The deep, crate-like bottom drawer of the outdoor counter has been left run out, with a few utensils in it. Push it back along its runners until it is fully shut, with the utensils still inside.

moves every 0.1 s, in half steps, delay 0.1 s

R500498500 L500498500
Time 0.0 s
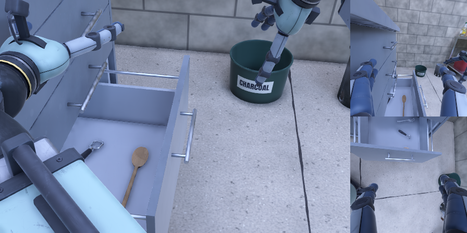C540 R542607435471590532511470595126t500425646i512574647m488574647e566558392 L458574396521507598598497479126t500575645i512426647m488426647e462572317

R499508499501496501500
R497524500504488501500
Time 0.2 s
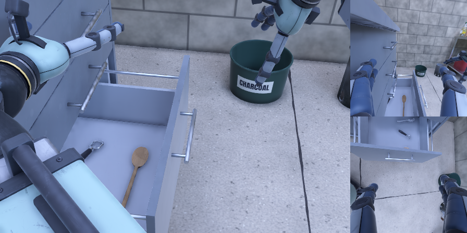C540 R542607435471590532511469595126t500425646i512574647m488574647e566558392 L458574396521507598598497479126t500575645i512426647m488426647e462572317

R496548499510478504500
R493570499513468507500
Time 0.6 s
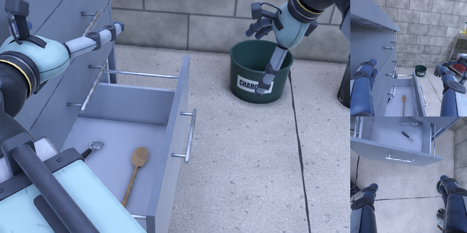C540 R541616435463587533498464593126t500425646i512574647m488574647e568567391 L458574396521507598598497479126t500575645i512426647m488426647e462572318

R489606498519452509500
R490608499519452509500
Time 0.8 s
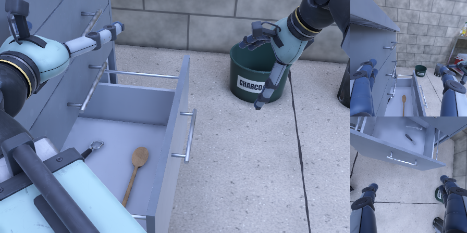C540 R540624435457585532487460591126t500425646i512574647m488574647e570574391 L458574396521507598598497479126t500575645i512426647m488426647e462572318

R487610499522452509500
R487610499522452509500
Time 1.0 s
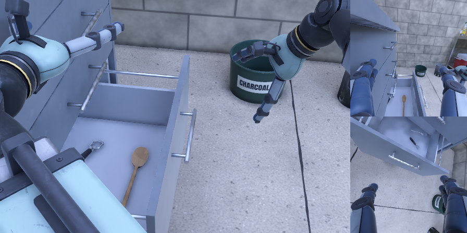C540 R539633435451582530477454586126t500425646i512574647m488574647e572582392 L458574396521507598598497479126t500575645i512426647m488426647e462572318

R486610501522450509500
R484608499519450509500
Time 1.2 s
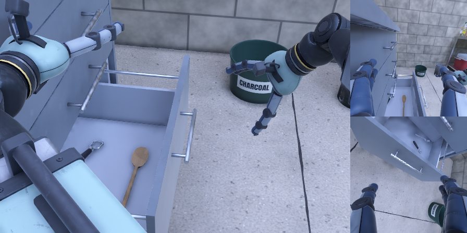C540 R538642435445579528467449579126t500425646i512574647m488574647e574590393 L458574396521507598598497479126t500575645i512426647m488426647e462572318

R483608501519450509500
R480608501520452508500
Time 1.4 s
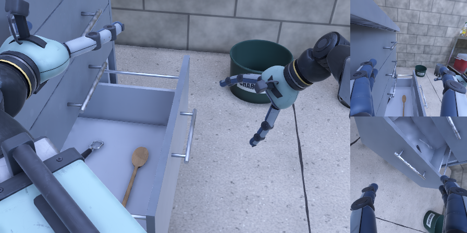C540 R536650435440576524458444572126t500425646i512574647m488574647e576598396 L458574396521507598598497479126t500575645i512426647m488426647e462572318

R477608501522452509500
R475608501522452509500
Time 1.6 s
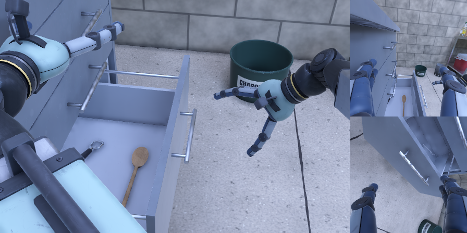C540 R534659435435573520451439562126t500425646i512574647m488574647e576607399 L458574396521507598598497479126t500575645i512426647m488426647e462572318

R468610503520452511500
R458614504519452509500
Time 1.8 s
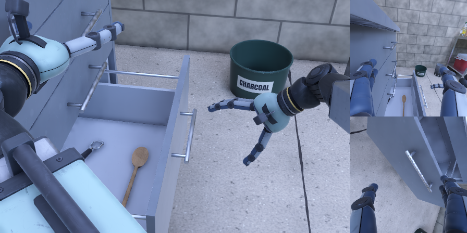C540 R532667435431570515445435552126t500425646i512574647m488574647e577615402 L458574396521507598598497479126t500575645i512426647m488426647e462572318

R444604508516460507500
R428584510512472505500
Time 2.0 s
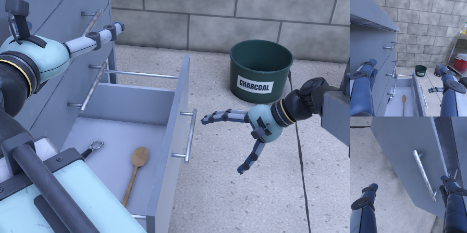C540 R528676435427568510441431542126t500425646i512574647m488574647e575624406 L458574396521507598598497479126t500575645i512426647m488426647e462572318

R423556510506484503500
R425530510
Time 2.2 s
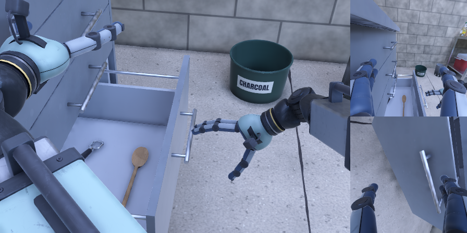C540 R522681436426567507439429537126t500425646i512574647m488574647e570630409 L458574396521507598598497479126t500575645i512426647m488426647e462572318

R428512510501496501500
R431502510
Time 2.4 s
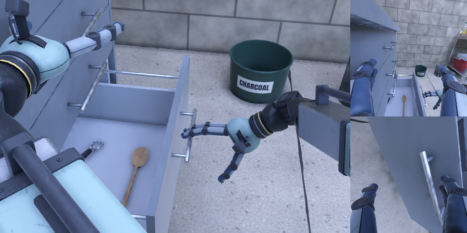C540 R516683436426567506439429536126t500425646i512574647m488574647e566631411 L458574396521507598598497479126t500575645i512426647m488426647e462572318

R418500511503500503500
R397502514503500503500
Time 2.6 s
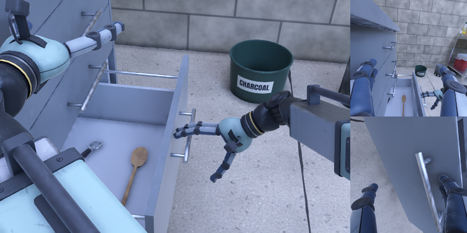C540 R512683437425566506440428535126t500425646i512571647m488574647e562632411 L459574396521507598598497479126t500575645i512426647m488426647e462572318

R376504519503500503500i500503499
R365504519502500504500i500504499
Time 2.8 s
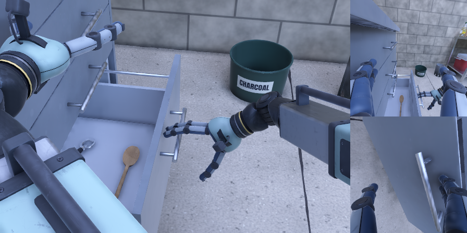C540 R503683439424565507441427535126t500425646i512572647m488574647e555633412 L458574396521507598598497479126t500575645i512426647m488426647e462572318

R358502521502500504500
R356502519503500506500
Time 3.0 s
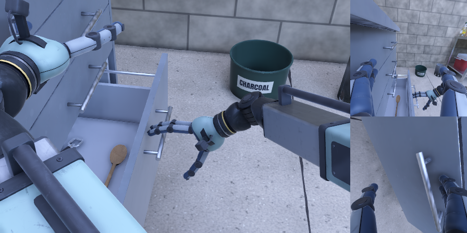C540 R493684440423564507442426534126t500425646i512573647m488574647e547634414 L458574396521507598598497480126t500575645i512426647m488426647e462572317

R355502521503500506500i500504498
R355502521503500506500
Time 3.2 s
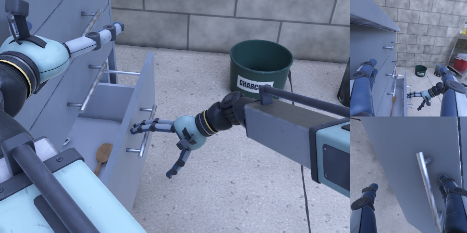C540 R482684442422562508443425534126t500425646i512572647m488574647e538635416 L458574396521507598598497480126t500575645i512426647m488426647e462572318

R365500519
R380500517503500503500i500505498
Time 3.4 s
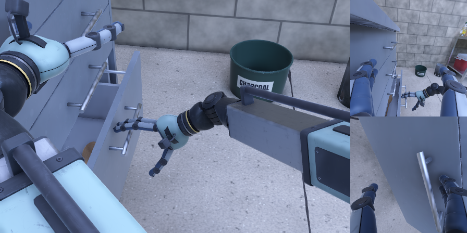C540 R471684443421561508445424534126t500425646i512573647m488574647e529637418 L458574396521507598598497480126t500575645i512426647m488426647e462572318

R403498513
R425498510
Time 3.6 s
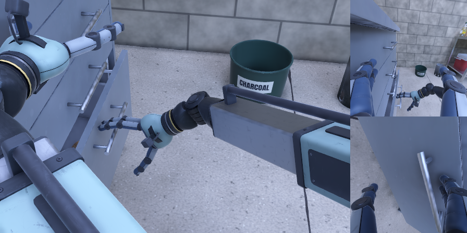C540 R463684444421560509445423533126t500425646i512573647m488574647e522637419 L458574396521507598598497479126t500575645i512426647m488426647e462572318

R444496508
R456496506i500505498
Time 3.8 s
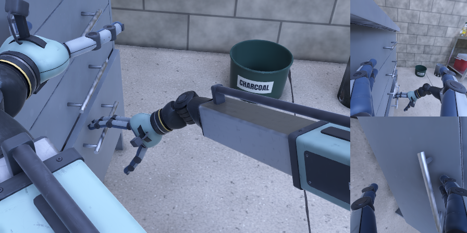C540 R458684445421560509445423533126t500425646i512574647m488574647e518638420 L458574396521507598598497479126t500575645i512426647m488426647e462572318

R469498504
Ri500501500
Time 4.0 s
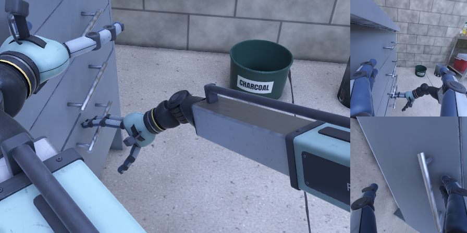C540 R455684445421560509445423533126t500425646i512577645m488574647e516637420 L458574396521507598598497479126t500575645i512426647m488426647e462572318

Ri500498501
R492500500
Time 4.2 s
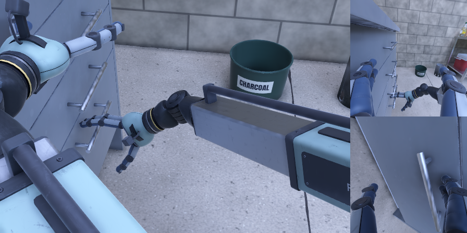C540 R455684445420559509446422532126t500425645i512575646m488574647e516638420 L458574396521507598598497479126t500575645i512426647m488426647e462572318

Ri500499501
Ri500499501
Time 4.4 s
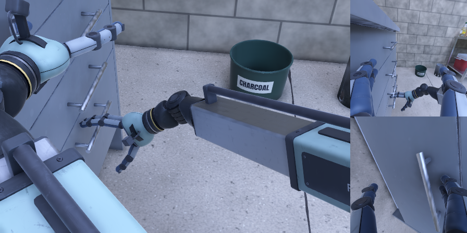C540 R455684445420559509447422532126t500425645i512575647m488574647e516638420 L458574396521507598598497479126t500575645i512426647m488426647e462572318

Ri500499500
R507502498
R528500493
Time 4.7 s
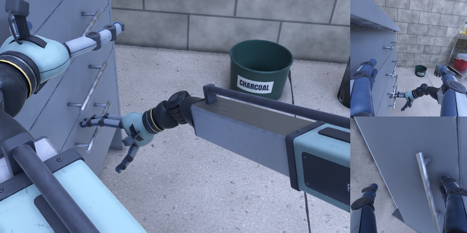C540 R455684445420559509447422532126t500425645i512574646m488574647e516638420 L458574396521507598598497479126t500575645i512426647m488426647e462572318

R562498489
R594490487
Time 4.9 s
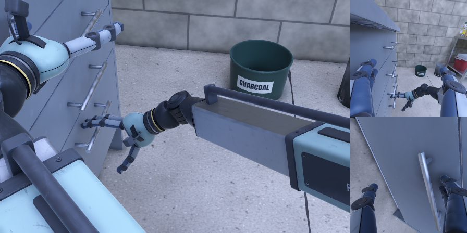C540 R458684445420560509446423533126t500425645i512574647m488574647e518637419 L458574396521507598598497480126t500575645i512426647m488426647e462572318

R615484485
R624478481
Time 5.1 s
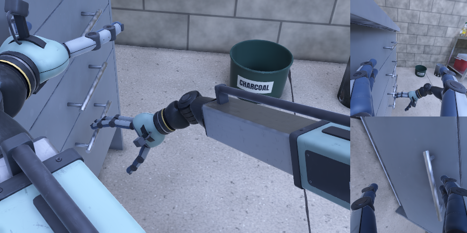C540 R466683444421560509445423533126t500425645i512574647m488574647e526636418 L458574396521507598598497479126t500575645i512426647m488426647e462572318

R625474480
R622468480
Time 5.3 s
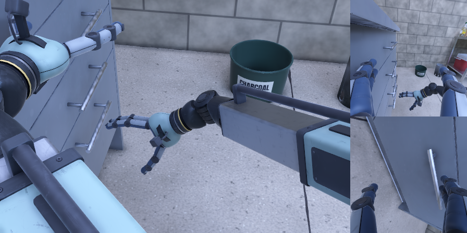C540 R476682442421560509445423533126t500425645i512574647m488574647e534634416 L458574396521507598598497479126t500575645i512426647m488426647e462572318

R606468484
R583472487
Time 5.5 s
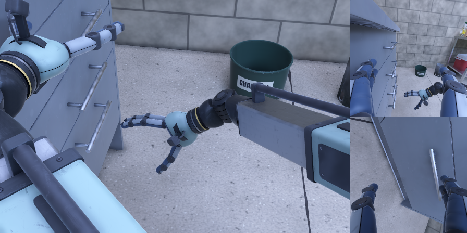C540 R485679441421560509445423533126t500425645i512574647m488574647e542632414 L458574396521507598598497479126t500575645i512426647m488426647e462572318

R554480492
hold
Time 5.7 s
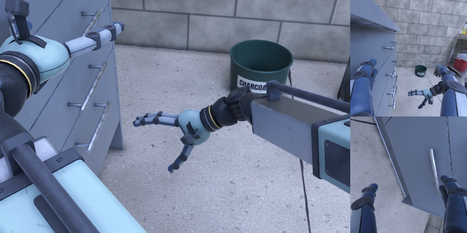C540 R491677440421560509445423533126t500425645i512574647m488574647e547630413 L458574396521507598598497479126t500575645i512426647m488426647e462572318

R513494498
hold
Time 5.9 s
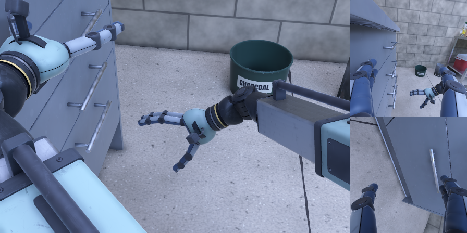C540 R492677440421560509445423533126t500425645i512574647m488574647e548630413 L458574396521507598598497479126t500575645i512426647m488426647e462572318

hold
hold
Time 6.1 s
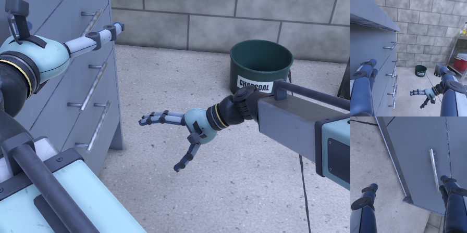C540 R492677440421560509445423533126t500425645i512574647m488574647e548630413 L458574396521507598598497479126t500575645i512426647m488426647e462572318

hold
hold
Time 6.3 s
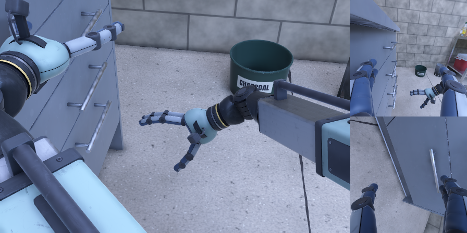C540 R492677440421560509445423533126t500425645i512574647m488574647e548630413 L458574396521507598598497479126t500575645i512426647m488426647e462572318

hold
hold
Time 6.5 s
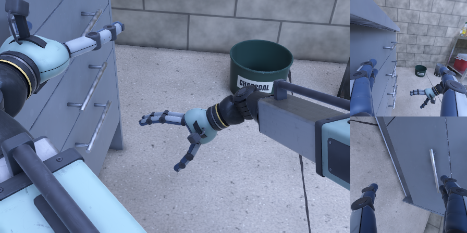C540 R492677440421560509445423533126t500425645i512574647m488574647e548630413 L458574396521507598598497479126t500575645i512426647m488426647e462572318

hold
hold
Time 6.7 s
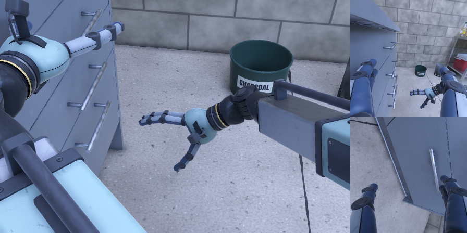C540 R492677440421560509445423533126t500425645i512574647m488574647e548630413 L458574396521507598598497479126t500575645i512426647m488426647e462572318

done
